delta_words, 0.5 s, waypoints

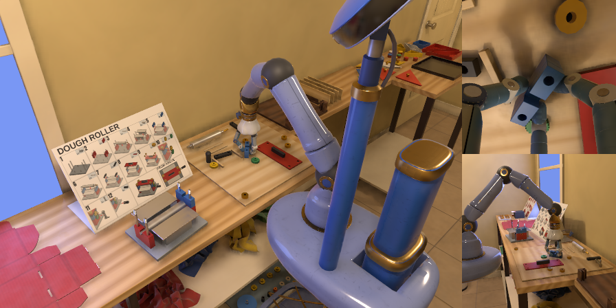R 65 881 1274, 0 100 0, 100 0 -7, 27, tips 0 -22 146, 19 11 145, -18 11 145. Base. Camera 909, 0 58 82, 100 1 0

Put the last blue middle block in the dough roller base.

R up 13 close 27t500514495i486491494m514491494 B500500500
